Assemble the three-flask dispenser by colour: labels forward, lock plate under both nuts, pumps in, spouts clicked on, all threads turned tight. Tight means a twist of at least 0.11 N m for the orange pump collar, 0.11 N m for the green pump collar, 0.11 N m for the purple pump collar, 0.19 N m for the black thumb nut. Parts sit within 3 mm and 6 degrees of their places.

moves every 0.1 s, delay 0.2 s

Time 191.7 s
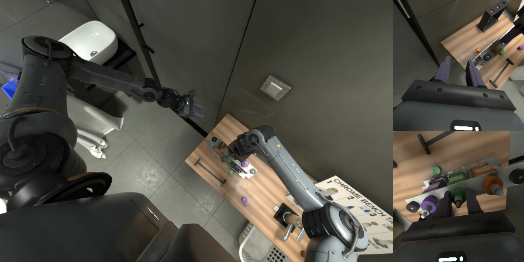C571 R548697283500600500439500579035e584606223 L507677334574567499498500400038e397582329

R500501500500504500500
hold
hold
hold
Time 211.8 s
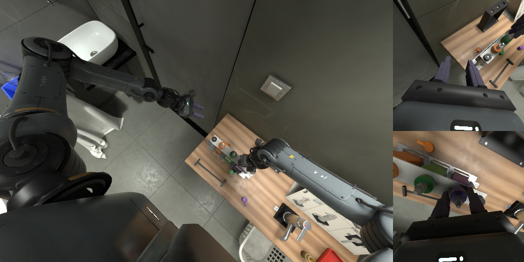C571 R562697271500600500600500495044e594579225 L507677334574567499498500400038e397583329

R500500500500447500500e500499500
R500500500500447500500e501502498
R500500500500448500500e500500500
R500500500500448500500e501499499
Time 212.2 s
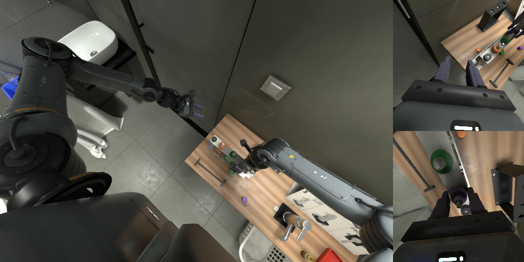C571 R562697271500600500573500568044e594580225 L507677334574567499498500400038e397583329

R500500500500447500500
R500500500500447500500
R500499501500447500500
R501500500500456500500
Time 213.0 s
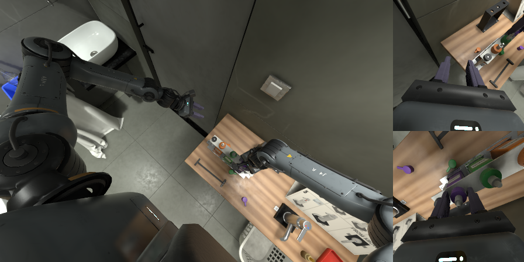C571 R562696271500600500453500588044e592573229 L507677334574567499498500400038e397583329

R500500500
hold
hold
hold
hold
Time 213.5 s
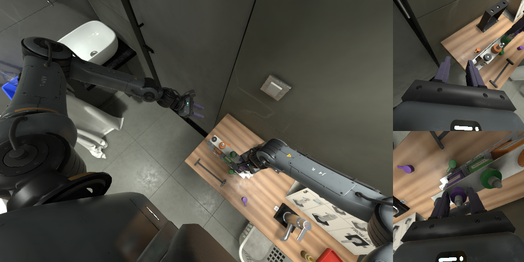C571 R562697271500600500453500588041e592573229 L507677334574567499498500400038e397583329

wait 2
R500500500500522500500
R500500500500544500500
R500500500500551500500
R500501501501551500500
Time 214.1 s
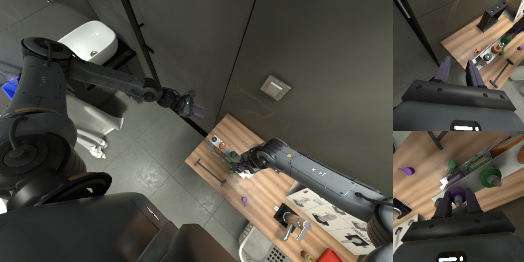C571 R562697271500600500465500594034e592574228 L507677334574567499498500400038e397583329

R500500501501551500500
R500500500500551500500
R500501500500551500500
R500501501501551500500
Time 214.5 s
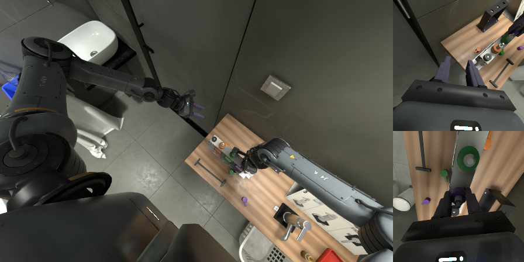C571 R562697271500600500541500591034e595581223 L507677334574567499498500400038e397583329

R500500501501552500500
R500500501500552500500
R500500501500551500500
R500501500501551500500
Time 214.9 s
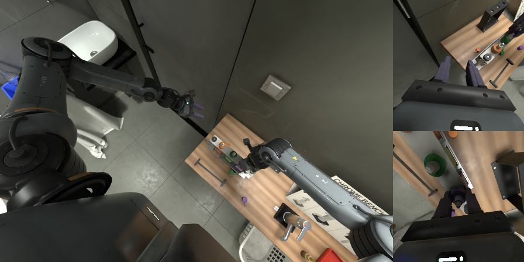C571 R562697271500600500593500536034e596588219 L507677334574567499498500400038e397583329

R500501500501551500500
R500500500500551500500
R500500501500551500500
R500500501500552500500
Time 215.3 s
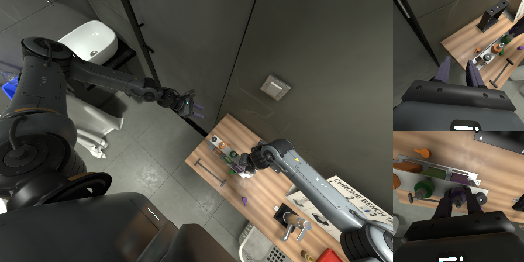C571 R562697271500600500592500460034e596595215 L507677334574567499498500400038e397583329

R500501500500552500500
R500501500500551500500e498509495
R500500500500551500500e499503499
R500500500500551500500e499501500
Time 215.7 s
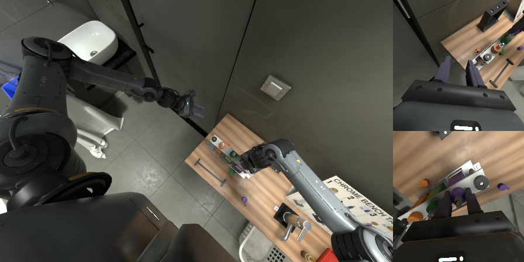C571 R562697271500600500537500407034e595601212 L507677334574567499498500400038e397583329

R500500500500551500500e500499501
R500500500500551500500e500500501
R500500501500552500500e500499501
R500500500500552500500e499500501
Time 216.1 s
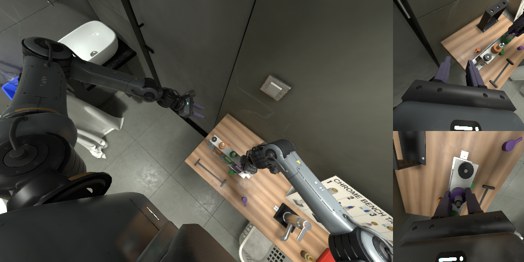C571 R562697271500600500461500408034e595602211 L507677334574567499498500400038e397583329

R500500500500551500500e499502499
R500501500500551500500e500501500
R500501501500551500500e500500500
R500500501500552500500e500499500
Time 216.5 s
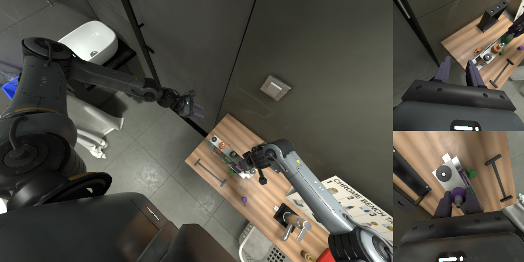C571 R562697271500600500408500462034e595602211 L507677334574567499498500400038e397583329

R500500501500552500500
R500500501500552500500e498508496
R500501500501553500500
R499501500500550500500
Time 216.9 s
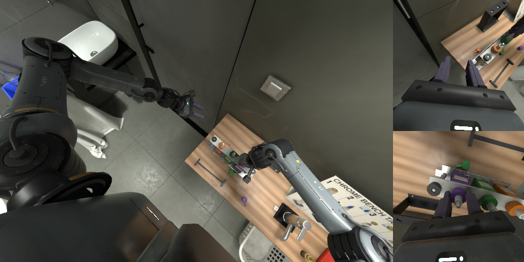C571 R562698271500600500407500536035e594603211 L507678334574567499498500400038e397583329

R499501499500535500500
R499501500500516501500
hold
hold
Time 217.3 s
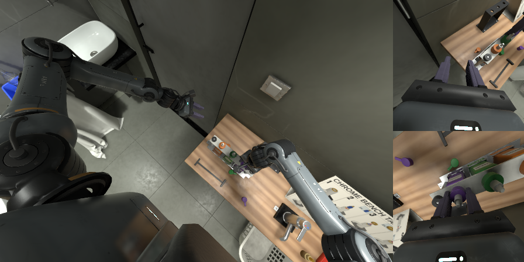C571 R562697271500600500445500584035e593607209 L508677334574567499498500400038e397583329

R499501500500503500511
hold
hold
hold
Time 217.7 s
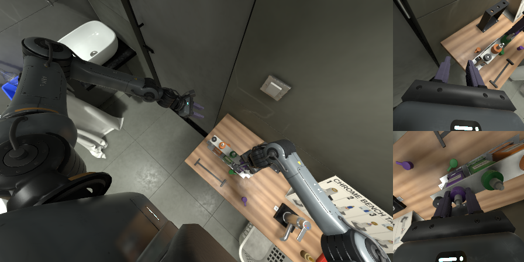C571 R562697271500600500448500585035e593607209 L508677334574567499498500400038e397583329

hold
hold
R500498500500495500500
R500495500500488500500
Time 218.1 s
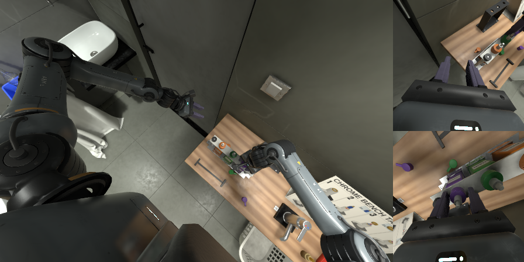C571 R562698271500600500450500586046e593607209 L507677334574567499498500400038e397583329

R500491500500478500500e506488503
R499487499501469500500e510477506
R498485494502463500500e512475501
R497486487503462499500e512487488
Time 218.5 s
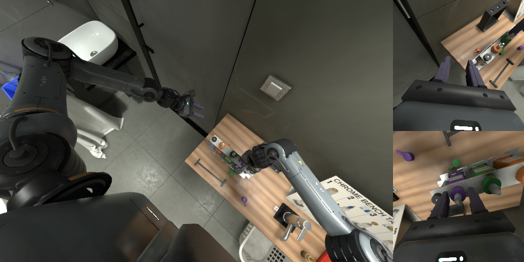C571 R562695271500600500430500571046e594604210 L507677334574567499498500400038e397583329

R492493474507470498500
R487500462511481497500
R485504455513489498500
R485507456514492498500
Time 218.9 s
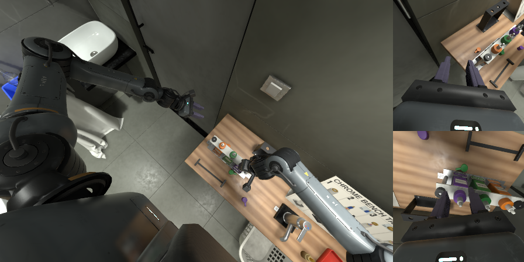C571 R559690263501600509404498530046e600598204 L507677334574567499498500400038e397583329

R488512456514492498500
R490516457514492499500
R495521462513493499500e490505421
R501526468513493499500e482507429
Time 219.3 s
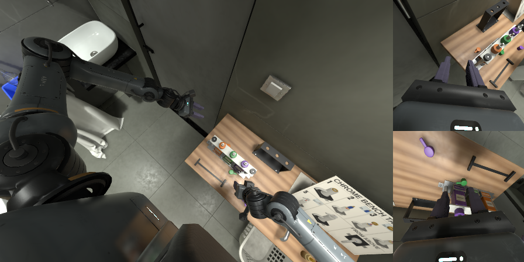C571 R553694243501596529401496516046e605601177 L507677334574567499498500400038e397583329

R509530471513493498500e483502444
R519532473514493497500
R526530479514493497500
R529525487513493498500
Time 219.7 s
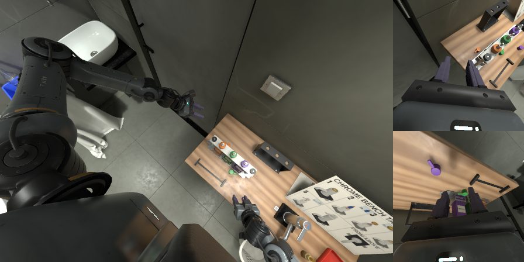C571 R555706229499589546400497505046e599603148 L507677334574567499498500400038e397583329

R525518493510494499500
R516511496507497499500
R508506498
R503503500501499500500
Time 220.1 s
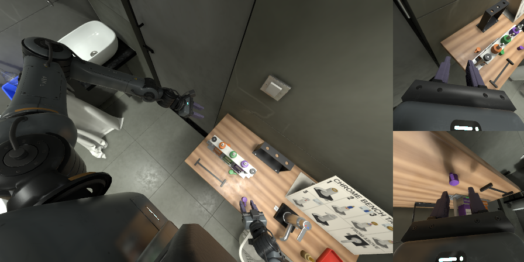C571 R566715223497580560400500495046e597602141 L507677334574567499498500400038e397583329

hold
hold
hold
R500506502500501500500
